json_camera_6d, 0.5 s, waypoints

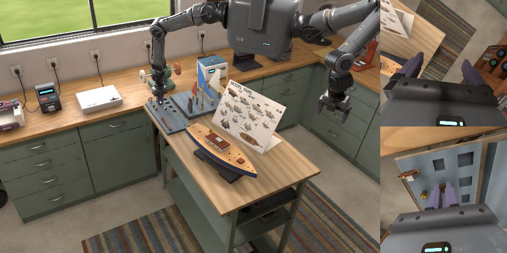R -206 -167 2191, 0 80 60, 89 -27 37, 14. L 604 -50 1350, 20 57 80, 77 41 -49, 94. Base. Camera 1237, 0 -79 -61
{"right": {"position": [-0.206, -0.167, 2.191], "rotation": [-0.456, -0.538, 0.709, 0.890, -0.274, 0.365], "gripper": 0.014}, "left": {"position": [0.604, -0.050, 1.350], "rotation": [0.609, -0.707, 0.359, 0.768, 0.413, -0.489], "gripper": 0.094}, "base": [0.000, 0.000, 0.000]}

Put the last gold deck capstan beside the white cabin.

{"right": {"position": [-0.185, -0.188, 2.128], "rotation": [-0.464, -0.536, 0.705, 0.886, -0.279, 0.371], "gripper": 0.000}, "left": {"position": [0.604, -0.050, 1.350], "rotation": [0.609, -0.706, 0.361, 0.768, 0.413, -0.488], "gripper": 0.094}, "base": [0.000, 0.000, 0.000]}
